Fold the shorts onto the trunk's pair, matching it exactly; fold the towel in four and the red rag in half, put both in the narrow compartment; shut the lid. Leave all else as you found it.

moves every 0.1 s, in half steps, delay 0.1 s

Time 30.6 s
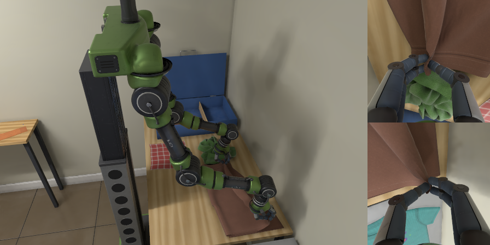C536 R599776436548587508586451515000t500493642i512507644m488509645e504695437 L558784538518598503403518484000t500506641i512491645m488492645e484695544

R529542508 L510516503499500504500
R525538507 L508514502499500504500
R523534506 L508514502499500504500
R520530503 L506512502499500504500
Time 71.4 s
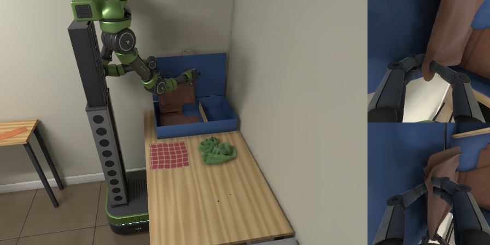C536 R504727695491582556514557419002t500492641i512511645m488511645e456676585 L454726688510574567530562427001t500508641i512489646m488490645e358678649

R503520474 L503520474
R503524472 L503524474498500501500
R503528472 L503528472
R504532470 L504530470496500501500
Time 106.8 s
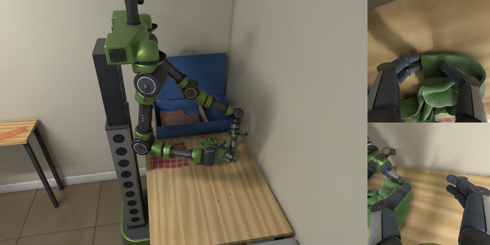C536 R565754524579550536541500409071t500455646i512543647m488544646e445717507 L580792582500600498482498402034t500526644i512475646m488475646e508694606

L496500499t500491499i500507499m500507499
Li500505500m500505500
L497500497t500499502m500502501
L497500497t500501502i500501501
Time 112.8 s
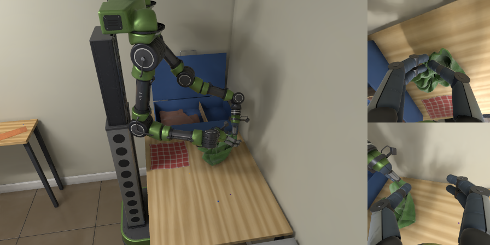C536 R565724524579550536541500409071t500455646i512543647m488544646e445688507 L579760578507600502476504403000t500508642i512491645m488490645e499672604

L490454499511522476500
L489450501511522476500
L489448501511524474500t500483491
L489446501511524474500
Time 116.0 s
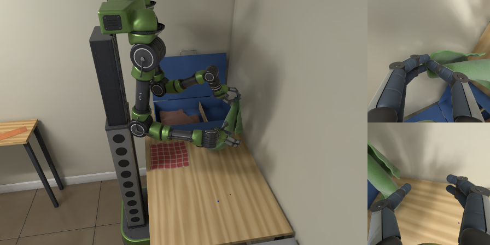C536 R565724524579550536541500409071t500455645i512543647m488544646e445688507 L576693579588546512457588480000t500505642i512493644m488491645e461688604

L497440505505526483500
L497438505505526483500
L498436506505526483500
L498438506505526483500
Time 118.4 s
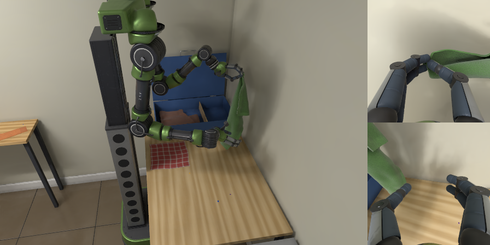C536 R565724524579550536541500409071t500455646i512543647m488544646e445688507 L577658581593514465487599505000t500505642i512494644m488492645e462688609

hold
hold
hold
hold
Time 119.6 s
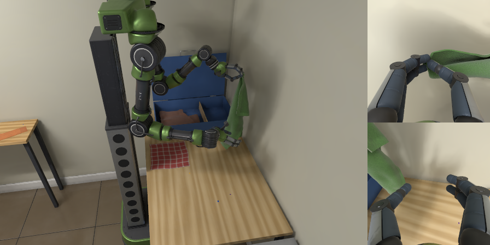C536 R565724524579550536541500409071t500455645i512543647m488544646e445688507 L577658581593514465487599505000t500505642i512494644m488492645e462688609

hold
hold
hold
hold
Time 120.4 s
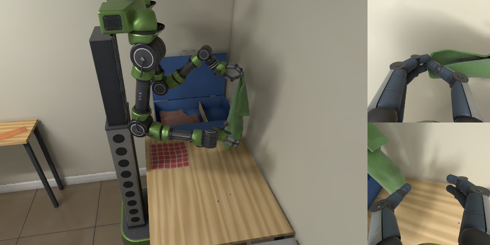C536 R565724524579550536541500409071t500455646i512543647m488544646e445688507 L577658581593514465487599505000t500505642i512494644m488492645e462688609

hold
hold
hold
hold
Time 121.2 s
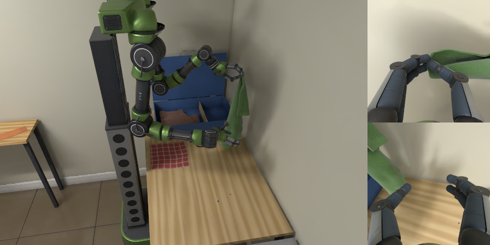C536 R565724524579550536541500409071t500455646i512543647m488544646e445688507 L577658581593514465487599505000t500505642i512494644m488492645e462688609

hold
hold
hold
hold
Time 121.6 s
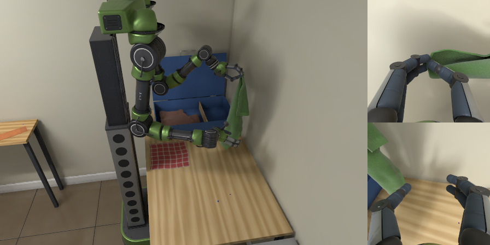C536 R565724524579550536541500409071t500455646i512543647m488544646e445688507 L577658581593514465487599505000t500505642i512494644m488492645e462688609

hold
hold
hold
hold
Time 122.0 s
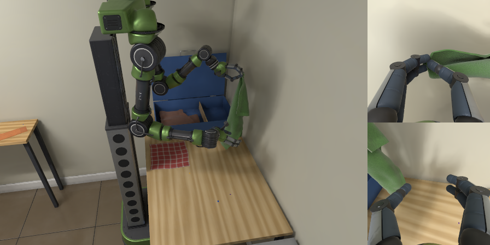C536 R565724524579550536541500409071t500455645i512543647m488544646e445688507 L577658581593514465487599505000t500505642i512494644m488492645e462688609

hold
hold
R497498503501500498500m500499500
R497498505t500501500i500499500
R497496512503498497500t500504500i500497500m500497500
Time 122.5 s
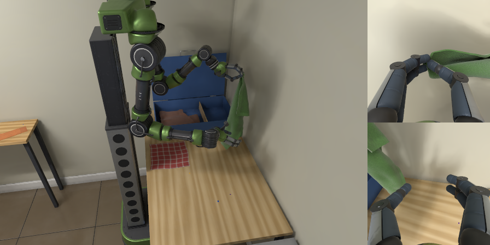C536 R565724524579550536541500409071t500455646i512543647m488543646e445688507 L577658581593514465487599505000t500505642i512494644m488492645e462688609

R498494516503498495500t500503500
R498492522504496493500t500505500i500496500m500496500
R497490528504498491500t500501500i500498500m500498500
R498490532505496489500t500504500i500497500m500497500
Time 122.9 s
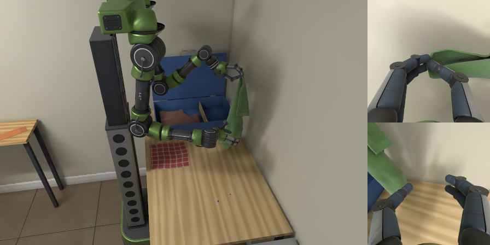C536 R565723527580547538543500410063t500460646i512540647m488540646e444688506 L577658581593514465487599505000t500505642i512494644m488492645e462688609

R496488538507496487500t500501500i500499500m500499500
R497488543507496487500
R497486545508496486500t500501500
R496486547508496486500i500499500m500499500
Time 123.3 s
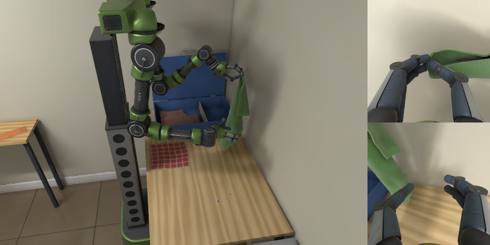C536 R565722533582541541544501410061t500461646i512539647m488539646e443687505 L577658581593514465487599505000t500505642i512494644m488492645e462688609

R497486549508494484500m500499500
R497486551508494484500t500504500i500497500m500497500
R499484551508494484500t500502500i500497500m500497500
R497484551508496484500t500504500i500497500m500497500
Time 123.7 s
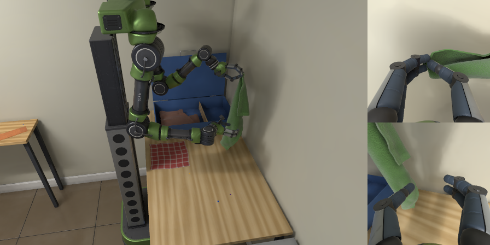C536 R565719541584531545547501412056t500464646i512537647m488537646e442687503 L577658581593514465487599505000t500505642i512494644m488492645e462688609

R497484551508496484500t500501500
R497484551508496484500t500503500i500498500m500498500
R497486549508494484500t500501500i500499500m500500501
R498486547508494486500t500504500i500497500m500497500
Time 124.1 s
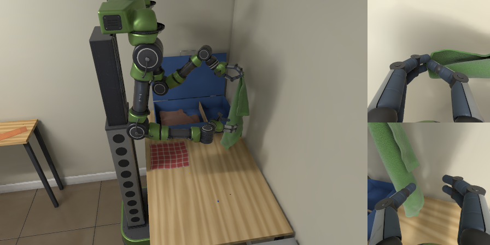C536 R565717549585522547549500413052t500466646i512535647m488535647e442687501 L577658581593514465487599505000t500505642i512494644m488492645e462688609

R497488543507494487500t500501500
R498488539507496487500t500504499m500497499
R497490534507496489500t500501500i500499500m500499500
R496490530504498491500t500499500i500498500m500498500
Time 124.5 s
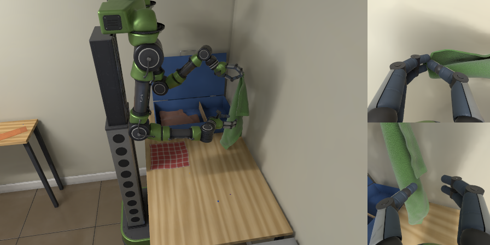C536 R565715556585513551551500414046t500469645i512533647m488532646e444688499 L577658581593514465487599505000t500505642i512494644m488492645e462688609

R498490524504498493500t500500501i500497500m500498500
R497494520503498495500t500504500
R498496514503498495500t500501500
R498498508m500499500
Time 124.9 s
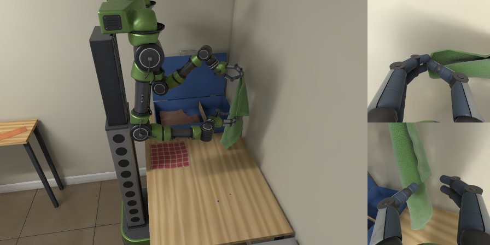C536 R565714560585510552552500415043t500471646i512530647m488531646e445688499 L577658581593514465487599505000t500505642i512494644m488492645e462688609

hold
hold
hold
hold
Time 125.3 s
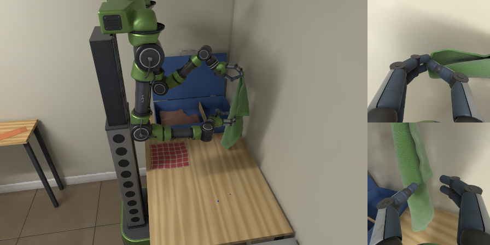C536 R565714560585508552552500415044t500469646i512530647m488530646e445688499 L577658581593514465487599505000t500505642i512494644m488492645e462688609

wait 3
R499498502
R501498504
R502498507
R505498512
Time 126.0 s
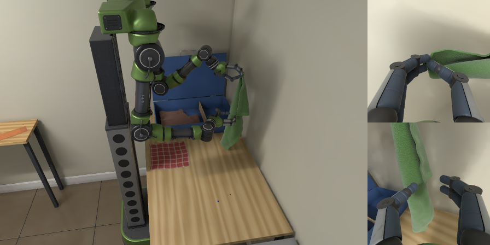C536 R566714560585508552552500415044t500469646i512530647m488530646e445688499 L577658581593514465487599505000t500505642i512494644m488492645e462688609

R507498514
R510498517
R511500520
R513500520
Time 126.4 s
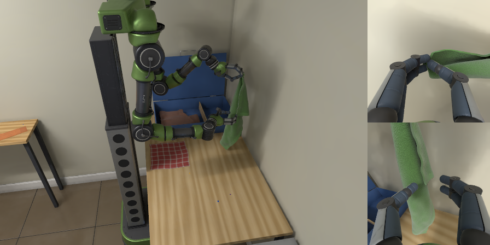C536 R567713563585508552552500415044t500469646i512530647m488530646e447688499 L577658581593514465487599505000t500505642i512494644m488492645e462688609

R515498521
R516498519
R515498514
R515500512
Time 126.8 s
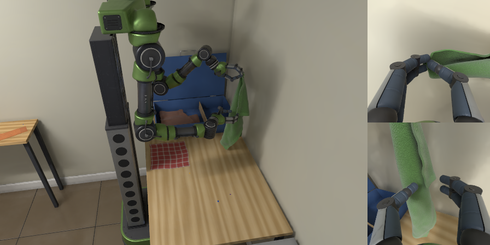C536 R570714566585508552552500415044t500469646i512530647m488530646e450689499 L577658581593514465487599505000t500505642i512494644m488492645e462688609

R516498508
R517498507
R519498505
R521498506
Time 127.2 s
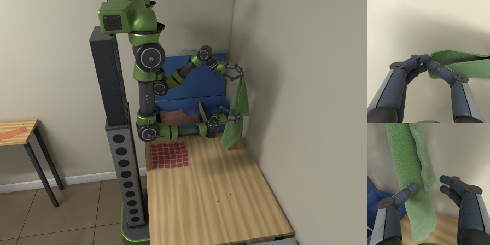C536 R573714567585508552552500415044t500469646i512530647m488530646e453689500 L577658581593514465487599505000t500505642i512494644m488492645e462688609

R525500507
R526500505
R526498505
R526498505
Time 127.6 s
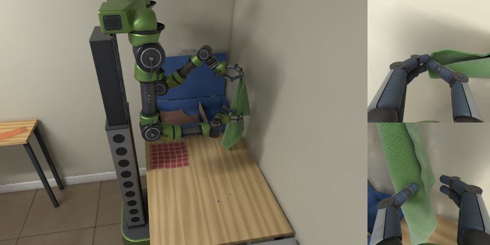C536 R577714568585508552552500415044t500469646i512530647m488530646e457690501 L577658581593514465487599505000t500505642i512494644m488492645e462688609

R523498506
R521498506
R519498505
R516498502
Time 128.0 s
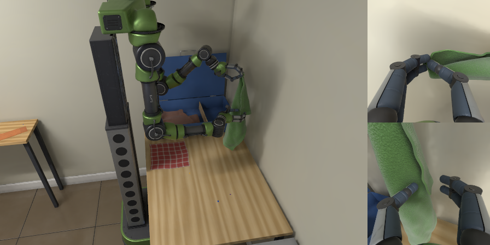C536 R581714569585508552552500415044t500469646i512530647m488530646e461690502 L577658581593514465487599505000t500505642i512494644m488492645e462688609

R512498501
R508500502
hold
hold
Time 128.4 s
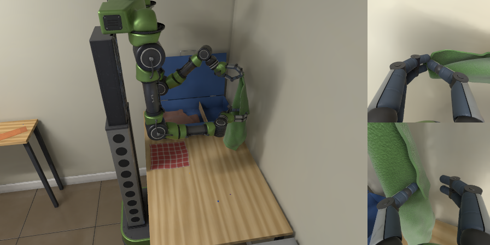C536 R583714569585508552552500415044t500469646i512530647m488530646e464690503 L577658581593514465487599505000t500505642i512494644m488492645e462688609

R498498499
hold
hold
hold
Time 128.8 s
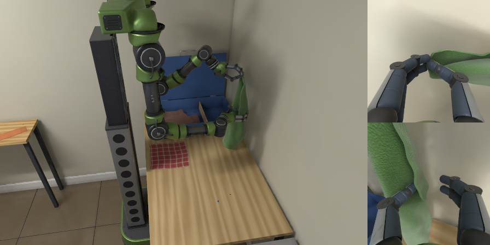C536 R584714569585508552552500415044t500469646i512530647m488530646e464690503 L577658581593514465487599505000t500505642i512494644m488492645e462688609

hold
hold
hold
hold
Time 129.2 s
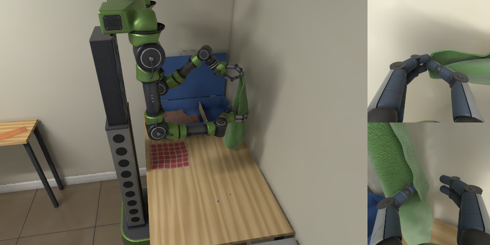C536 R584714569585509552552500415044t500469646i512530647m488530646e464690503 L577658581593514465487599505000t500505642i512494644m488492645e462688609

hold
hold
hold
hold
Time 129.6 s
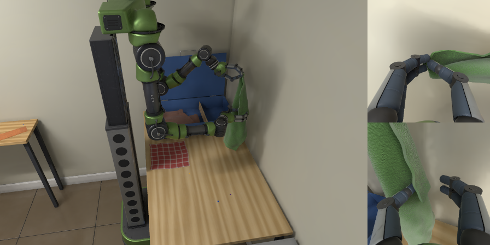C536 R584714569585509552552500415044t500469646i512530647m488530646e464690503 L577658581593514465487599505000t500505642i512494644m488492645e462688609

hold
hold
hold
hold
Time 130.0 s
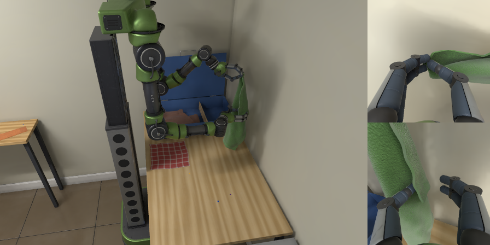C536 R584714569585509552552500415044t500469646i512530647m488530646e464690503 L577658581593514465487599505000t500505642i512494644m488492645e462688609

hold
hold
hold
hold
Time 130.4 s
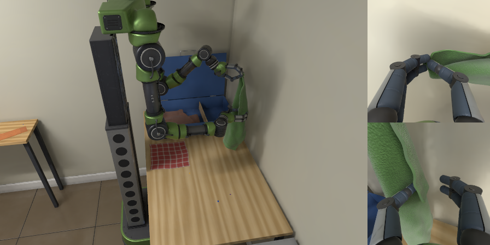C536 R584714569585509552552500415044t500469646i512530647m488530646e464690503 L577658581593514465487599505000t500505642i512494644m488492645e462688609

hold
hold
hold
hold
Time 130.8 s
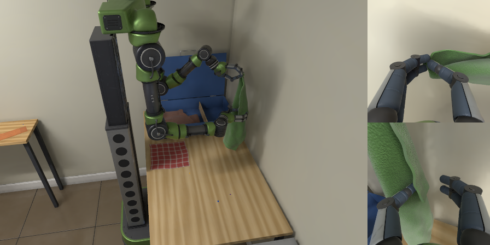C536 R584714569585509552552500415044t500469646i512530647m488530646e464690503 L577658581593514465487599505000t500505642i512494644m488492645e462688609

hold
hold
hold
hold
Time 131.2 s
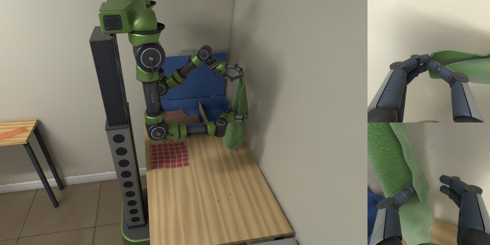C536 R584714569585509552552500415044t500469646i512530647m488530646e464690503 L577658581593514465487599505000t500505642i512494644m488492645e462688609

hold
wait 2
R500498500t500501500i500499500m500498500
R501500502t500504499i500497499
R505502503t500502500i500498500m500498500
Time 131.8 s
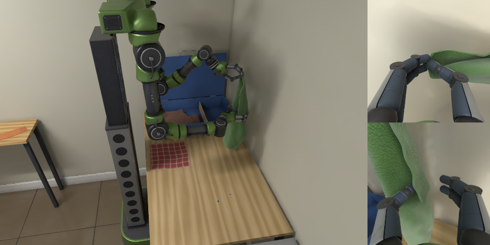C536 R584714569585509552552500415043t500469646i512530647m488530646e464690503 L577658581593514465487599505000t500505642i512494644m488492645e462688609

R507502504t500504499i500497499m500497499
R507502504t500501500i500498500m500498500
R505502505t500504499i500497500m500497500
Rt500502501
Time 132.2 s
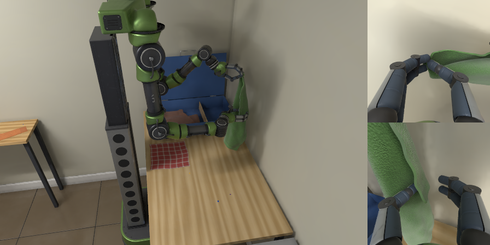C536 R585714570585508552552500415037t500473645i512527646m488527646e465690503 L577658581593514465487599505000t500505642i512494644m488492645e462688609

R499500504t500504500i500497500m500497500
R497498503t500512497i500491498m500491498
R495498505t500504500i500496500m500496500
R494498507i500497501m500497501
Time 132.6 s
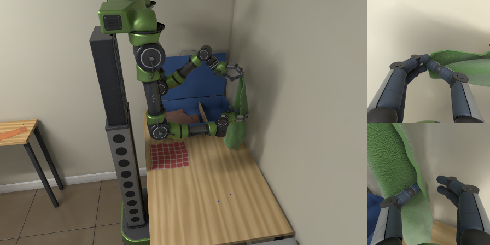C536 R585714571585508552552500415022t500481644i512521645m488521645e466690503 L577658581593514465487599505000t500505642i512494644m488492645e462688609

R492498506t500502500i500498500m500498500
R492498506t500512496i500491498m500491498
R492498506t500503500i500496500m500496500
Rt500500502i500498501m500498501
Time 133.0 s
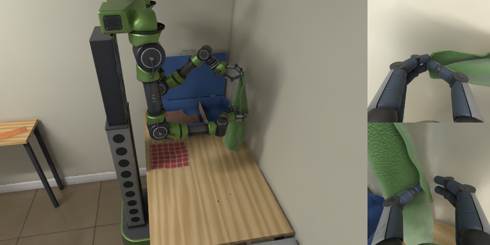C536 R585714572585509552552500415011t500487643i512516645m488516645e466690503 L577658581593514465487599505000t500505642i512494644m488492645e462688609

R494498507t500499501i500500501m500500501
R495498505t500510496i500492497m500492497
R495500505t500503501i500496501m500496501
R495500505i500497501
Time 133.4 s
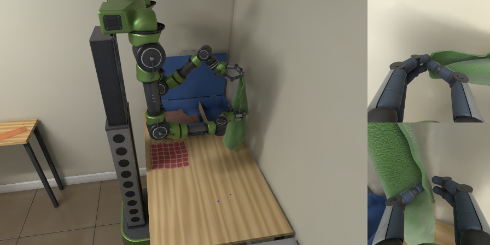C536 R584714573585509552552500415009t500488643i512514646m488514646e465690503 L577658581593514465487599505000t500505642i512494644m488492645e462688609

Rt500496502i500502501m500501501
R495498503t500508496i500493497m500493497
Rt500517492i500487494m500487494
Rt500518491i500486494m500486494
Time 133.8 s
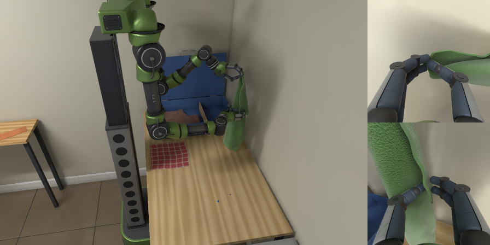C536 R584714573585509552552500415003t500490644i512510646m488510646e465690503 L577658581593514465487599505000t500505642i512494644m488492645e462688609

Rt500519490i500484493m500485493
Rt500519489m500484492
hold
hold
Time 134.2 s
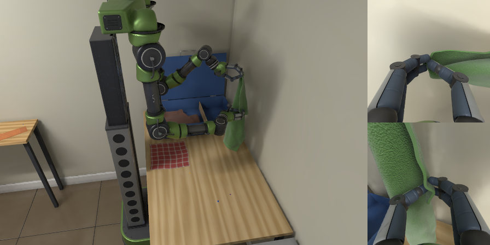C536 R583714573585509552552500415000t500495642i512507645m488507645e465690503 L577658581593514465487599505000t500505642i512494644m488492645e462688609

hold
Ri500485493
hold
hold
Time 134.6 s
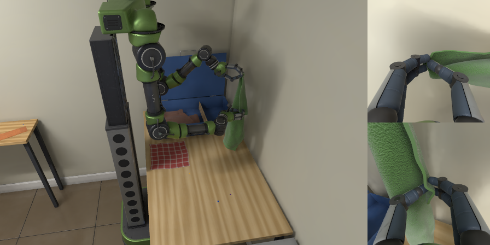C536 R583714573585509552552500415000t500495642i512507645m488507645e465690503 L577658581593514465487599505000t500505642i512494644m488492645e462688609

hold
hold
hold
hold
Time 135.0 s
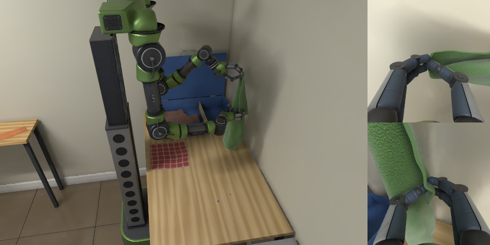C536 R583714573585509552552500415000t500495642i512507645m488507645e465690503 L577658581593514465487599505000t500505642i512494644m488492645e462688609

hold
hold
hold
hold
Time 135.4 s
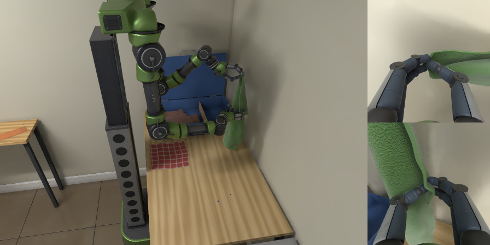C536 R583714573585508552552500415000t500495642i512507645m488507645e465690503 L577658581593514465487599505000t500505642i512494644m488492645e462688609

hold
hold
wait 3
R497498497498500499500
R498496493494500498500 L498498501
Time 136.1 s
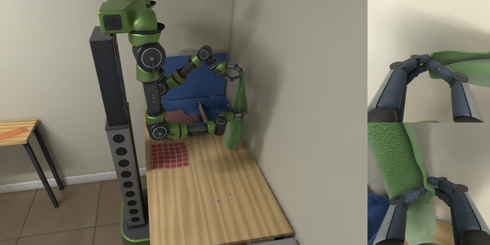C536 R583714573585509552552500415000t500495642i512507645m488507645e465690503 L577658581593514465487599505000t500505642i512494644m488492645e462688609

R499494487491500496500 L497498503500502500500
R501490482487500494500 L496496507
R500488475484498492500 L495496511
R501484471480498491500 L494496513500504500500
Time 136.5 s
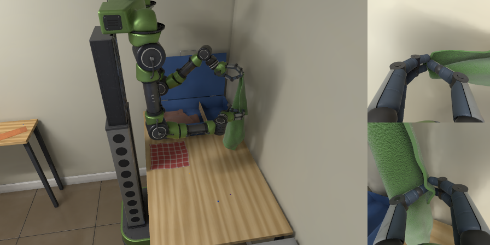C536 R584714571585509552552495415000t500495642i512507645m488507644e464690503 L577658581592514465487599505000t500505642i512494644m488492645e462688609

R500482469476498489500 L496498514
R501480465474500489500 L496498515500504500500
R501480465473500487500 L496498515500504500500
R501480465473500487500 L496498515500504500500
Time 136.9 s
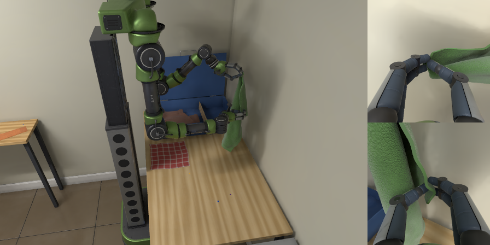C536 R584711567585511552553483417000t500495642i512507645m488507644e463690502 L577658583592514463487599505000t500505642i512494644m488492645e462688609

R503478466473500487500 L496498515500504500500
R502476468472498488500 L496498515501504498500
R502476469474500489500 L496498515501504498500
R501476471474498489500 L496498515500504500500
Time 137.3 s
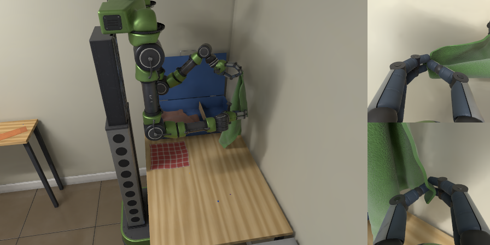C536 R585708562586513550551467421000t500495642i512507645m488507644e461690502 L577658586591514461487599505000t500505642i512494644m488492645e462688610

R499474473474500489500 L494496515500504500500
R499470471474500489500 L494496515500504500500
R499468471474500489500 L496496515
R501466473474498489500 L496498515502504501500
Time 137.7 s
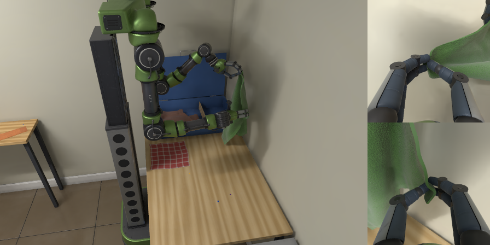C536 R585704557586515549549453427000t500495642i512507645m488507644e460690502 L576657588590514459487599505000t500505642i512494644m488492645e462688611

R500464475474498487500 L496498515500504500500
R500462475474498487500 L496498515500504500500
R500462477474500487500 L496498515500504500500m500516492
R497460479474500489500 L496498515500504500500
